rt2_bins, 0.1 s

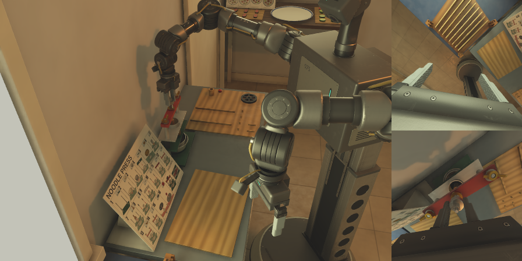R 545 -448 283, -1 1 -100, -77 -63 0, 31. L 517 391 471, 0 0 -100, 0 -100 0, 110. Base. Camera 831 888 1168, -22 -76 -61, -95 31 -4

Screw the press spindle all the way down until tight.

0 128 128 128 128 128 87 254 128 128 128 128 128 128 0 128 128 128
